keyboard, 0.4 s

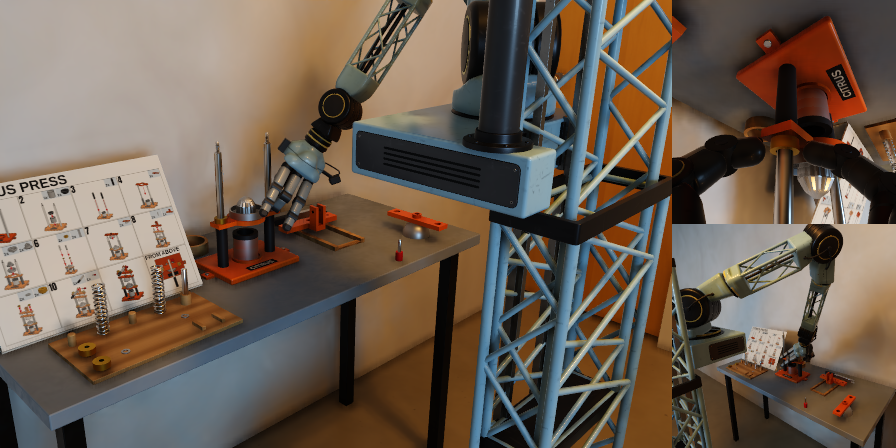R -148 499 1514, -58 81 -8, 14 0 -99, 33, tips 0 -29 158, 30 124 157, 0 28 160, -30 122 160. Base. Camera 629, 0 34 94, 100 -1 0

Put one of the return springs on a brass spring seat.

> d28 r36 w4
